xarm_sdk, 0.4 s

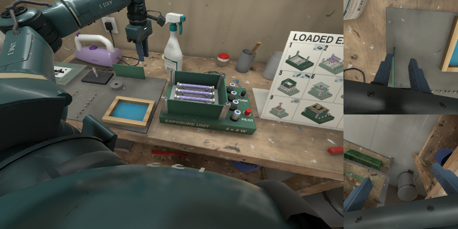R 290 -366 162, 1 -1 -100, 49 87 0, 110. L 478 472 143, -1 0 -100, -97 -25 1, 30. Base. Head 36 50. Camera 91 45 429, 52 38 -77, 59 -81 0
right.set_servo_cartesian([289.5, -366.4, 162.3, -179.8, 0.8, 150.9])
right.set_gripper_position(850)
left.set_servo_cartesian([478.4, 472.5, 142.5, 179.6, 0.1, -75.3])
left.set_gripper_position(234)
base.move(0.0, 0.0, 0.0)
head.move(36.0, 50.1)

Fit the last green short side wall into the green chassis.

right.set_servo_cartesian([289.4, -366.8, 162.0, -179.8, 0.8, 150.9])
left.set_servo_cartesian([474.7, 519.9, 125.1, 179.4, 0.3, -65.1])
base.move(-0.1, 0.1, 0.0)
head.move(35.8, 50.1)
